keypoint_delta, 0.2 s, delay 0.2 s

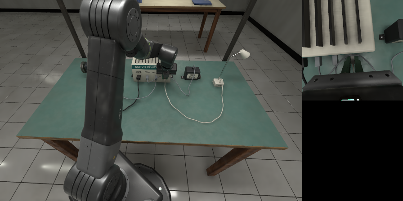R 87 534 646, 2 93 37, 100 0 -4, 12. Camera 1421, 0 76 65, 100 0 0

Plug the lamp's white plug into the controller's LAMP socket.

R501500498487499501513499500
